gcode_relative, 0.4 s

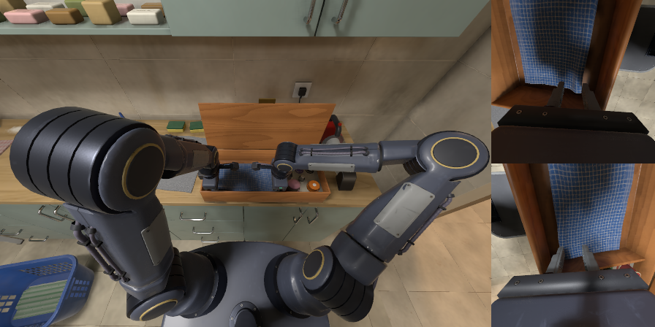R 393 -120 61, 17 0 -99, 99 -1 17, 34. L 393 124 61, 17 0 -99, -99 1 -17, 34. Base. Head 0 53. Camera 47 -1 651, 61 0 -80, 0 -100 0

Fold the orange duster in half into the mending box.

T1 G91 G1 X-3.2 Y0.0 Z25.3 A0.1 B2.6 C0.0 S40.1
T2 G91 G1 X-2.9 Y-0.7 Z25.7 A0.0 B2.4 C-0.1 S40.5
